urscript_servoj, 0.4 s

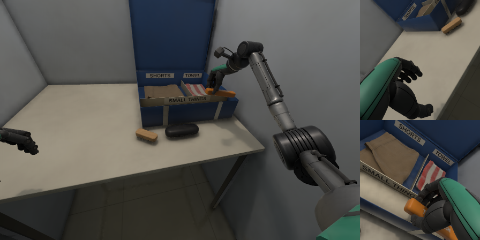R joints 75 43 -19 70 49 -86 7, 680 -410 173, 0 11 -99, 100 -8 0, 25, tips 15 27 124, 21 68 125, 4 67 125, -12 67 122, -28 65 109. L joints 32 41 4 129 62 -92 -2, 492 227 133, 11 -6 -99, -82 56 -13, 62, tips 15 -8 124, 21 -85 126, 4 -86 125, -13 -86 122, -28 -88 109. Torso joints 144. Base. Head -22 24. Camera 201 -35 432, 71 -34 -61, -36 -93 10
servoj([1.3087, 0.7520, -0.3256, 1.2288, 0.8468, -1.5011, 0.1184]) # right
rq_move(188) # right
set_thumb([0.015, 0.027, 0.124]) # right
set_index([0.021, 0.068, 0.125]) # right
set_middle([0.004, 0.067, 0.125]) # right
set_ring([-0.012, 0.067, 0.122]) # right
set_little([-0.028, 0.065, 0.109]) # right
servoj([0.5611, 0.7170, 0.0767, 2.2478, 1.0751, -1.5982, -0.0396]) # left
rq_move(89) # left
set_thumb([0.015, -0.008, 0.124]) # left
set_index([0.021, -0.085, 0.126]) # left
set_middle([0.004, -0.086, 0.125]) # left
set_ring([-0.013, -0.086, 0.122]) # left
set_little([-0.028, -0.088, 0.109]) # left
set_torso([0.144])
set_base([0.000, 0.000, 0.0000])
set_head([-0.3834, 0.4192])

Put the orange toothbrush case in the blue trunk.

servoj([1.3921, 0.7080, -0.3428, 1.0170, 0.8309, -1.4169, 0.0086]) # right
rq_move(228) # right
set_thumb([0.014, 0.043, 0.120]) # right
set_index([0.021, 0.059, 0.123]) # right
set_middle([0.004, 0.063, 0.124]) # right
set_ring([-0.013, 0.064, 0.121]) # right
servoj([0.5604, 0.7171, 0.0780, 2.2486, 1.0760, -1.5986, -0.0395]) # left
set_thumb([0.015, -0.007, 0.124]) # left
set_index([0.021, -0.086, 0.125]) # left
set_ring([-0.012, -0.085, 0.122]) # left
set_little([-0.027, -0.088, 0.109]) # left
